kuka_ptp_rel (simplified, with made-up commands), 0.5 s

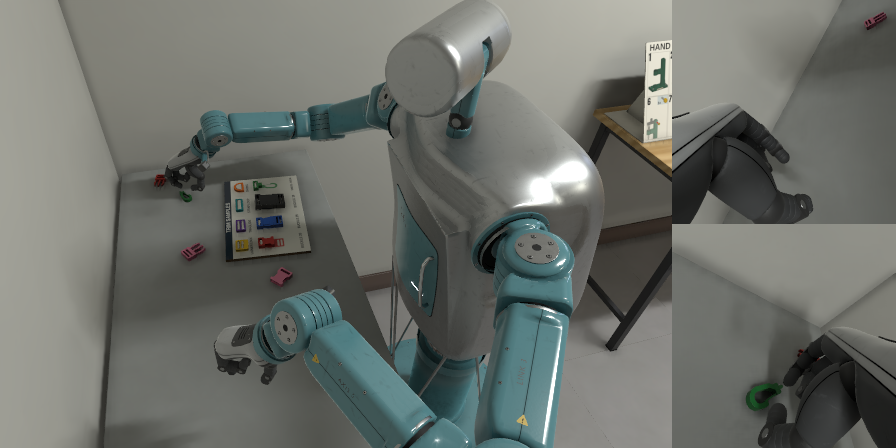R joints 38 51 -18 89 30 -72 42, 581 -484 23, 0 0 -100, 86 -51 0, 13, tips 17 27 106, 17 67 108, 6 44 74. L joints 93 59 -79 125 66 -65 39, 498 178 154, 0 0 -100, -86 51 0, 25, tips 15 -19 124, 15 -75 126, 7 -43 74. Torso joints 210. Base. Camera 488 613 852, -21 -71 -67, -97 26 2

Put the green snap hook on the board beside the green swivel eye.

R: PTP_REL {A1 5.17, A2 3.90, A3 -1.61, A4 -13.94, A5 31.95, A6 12.02, A7 -51.00}
R: GRIP(13.3)
L: GRIP(25.1)
